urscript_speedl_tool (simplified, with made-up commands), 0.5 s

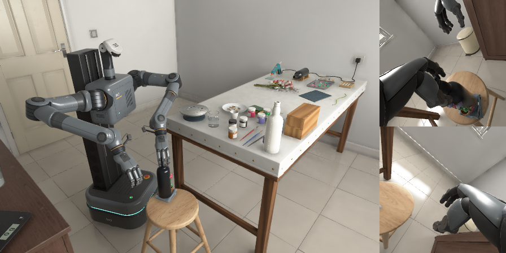R -277 724 929, 0 100 0, 73 0 -69, 53, tips 17 12 124, 27 82 125, 6 82 125, -16 82 121. L -171 764 1131, 3 100 -9, -21 10 97, 53, tips 16 -12 123, 27 -81 124, 6 -83 124, -16 -81 121. Camera 1458, -1 45 90, 100 2 0

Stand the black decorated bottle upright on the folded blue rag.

right: speedl(in_tool([0.000, 0.000, 0.000, 0.00, 0.00, 0.00]), a=5)
right: rq_move(114)
right: set_thumb([0.000, 0.000, 0.000])
right: set_index([0.000, 0.000, 0.000])
right: set_middle([0.000, 0.000, 0.000])
right: set_ring([0.000, 0.000, 0.000])
left: speedl(in_tool([-0.003, -0.007, -0.091, 0.00, 0.00, 0.00]), a=5)
left: rq_move(97)
left: set_thumb([0.000, 0.009, 0.000])
left: set_index([0.000, -0.009, 0.000])
left: set_middle([0.000, -0.009, 0.000])
left: set_ring([0.001, -0.008, 0.000])
